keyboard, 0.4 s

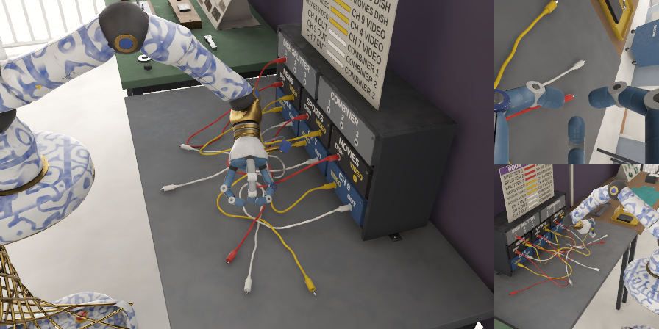R 3 702 781, 5 58 -81, -83 -43 -36, 28, tips 0 -22 133, 19 11 133, -19 11 133. Base. Camera 1628, 0 60 80, 100 1 0

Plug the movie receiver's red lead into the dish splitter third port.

> a30 f43 s20 i17 e23 l4
